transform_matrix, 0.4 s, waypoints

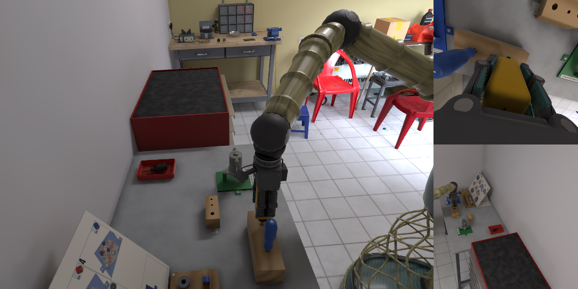R 723 215 160, -1 2 -100, 26 -97 -2, 42. Camera 729 699 695, 20 -79 -57, -98 -22 -4
matrix: 0.966 0.258 -0.009 0.723 0.258 -0.966 0.022 0.215 -0.003 -0.023 -1.000 0.160; gripper: 0.042

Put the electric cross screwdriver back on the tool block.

matrix: 0.966 0.258 -0.007 0.724 0.258 -0.966 0.021 0.215 -0.001 -0.022 -1.000 0.160; gripper: 0.069
